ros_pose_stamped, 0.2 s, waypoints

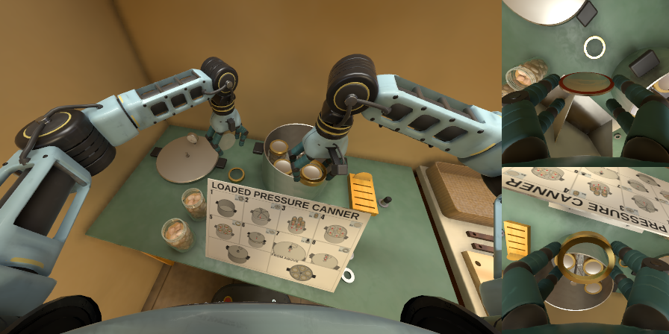R 393 -150 317, 0 0 -100, -3 100 0, 60, tips 18 -37 131, 19 39 131, -19 39 131, -19 -38 131. L 547 74 252, 1 0 -100, 53 -85 0, 64, tips 19 42 131, 19 -39 131, -19 -37 131, -19 37 131. Base. Head 0 53. Camera 129 0 684, 60 0 -80, 0 -100 0
right_pose: {position: {x: 0.3925, y: -0.1502, z: 0.3169}, orientation: {x: -0.017, y: 1.000, z: -0.001, w: 0.000}}
right_gripper: {position: 0.0595}
right_thumb: {thumb_x: 0.0183, thumb_y: -0.0370, thumb_z: 0.1307}
right_index: {index_x: 0.0186, index_y: 0.0388, index_z: 0.1310}
right_middle: {middle_x: -0.0186, middle_y: 0.0393, middle_z: 0.1311}
right_ring: {ring_x: -0.0186, ring_y: -0.0376, ring_z: 0.1311}
left_pose: {position: {x: 0.5468, y: 0.0742, z: 0.2521}, orientation: {x: -0.961, y: -0.277, z: -0.003, w: 0.001}}
left_gripper: {position: 0.0645}
left_thumb: {thumb_x: 0.0185, thumb_y: 0.0416, thumb_z: 0.1309}
left_index: {index_x: 0.0186, index_y: -0.0391, index_z: 0.1313}
left_middle: {middle_x: -0.0186, middle_y: -0.0368, middle_z: 0.1312}
left_ring: {ring_x: -0.0186, ring_y: 0.0374, ring_z: 0.1309}
base: {forward: 0.0000, left: 0.0000, turn_left: 0.000}
head: {pan: 0.001, tilt: 0.924}

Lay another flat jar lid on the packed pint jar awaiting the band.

right_pose: {position: {x: 0.3927, y: -0.1503, z: 0.3168}, orientation: {x: -0.017, y: 1.000, z: 0.000, w: 0.000}}
right_gripper: {position: 0.0440}
right_thumb: {thumb_x: 0.0176, thumb_y: -0.0208, thumb_z: 0.1278}
right_index: {index_x: 0.0206, index_y: 0.0148, index_z: 0.1270}
right_middle: {middle_x: -0.0166, middle_y: 0.0143, middle_z: 0.1271}
right_ring: {ring_x: -0.0166, ring_y: -0.0156, ring_z: 0.1271}
left_pose: {position: {x: 0.5469, y: 0.0740, z: 0.2521}, orientation: {x: -0.961, y: -0.277, z: -0.003, w: 0.002}}
left_gripper: {position: 0.0496}
left_thumb: {thumb_x: 0.0185, thumb_y: 0.0394, thumb_z: 0.1309}
left_index: {index_x: 0.0186, index_y: -0.0346, index_z: 0.1312}
left_middle: {middle_x: -0.0186, middle_y: -0.0373, middle_z: 0.1312}
left_ring: {ring_x: -0.0186, ring_y: 0.0380, ring_z: 0.1309}
base: {forward: -0.0158, left: 0.0090, turn_left: 0.103}
head: {pan: -0.001, tilt: 0.924}
